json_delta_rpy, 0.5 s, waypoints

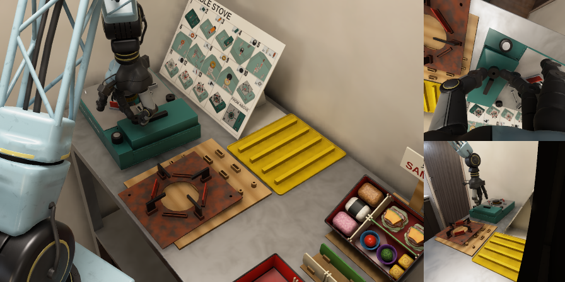R 607 269 134, 0 -1 -100, 6 100 -1, 23, tips 0 -26 175, 30 102 173, 0 21 178, -30 102 173. Camera -116 -457 969, 61 41 -68, 56 -83 1

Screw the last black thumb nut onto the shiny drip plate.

{"arm": {"position": {"x": 6.2, "y": 34.2, "z": 3.2}, "rotation": {"roll": 0.4, "pitch": 0.3, "yaw": 16.3}, "grip": 0.05, "thumb": {"thumb_x": 0.0, "thumb_y": 6.9, "thumb_z": -1.9}, "index": {"index_x": 0.0, "index_y": -4.3, "index_z": 2.6}, "middle": {"middle_x": 0.0, "middle_y": -10.6, "middle_z": -3.2}, "ring": {"ring_x": 0.0, "ring_y": -4.3, "ring_z": 2.6}}}
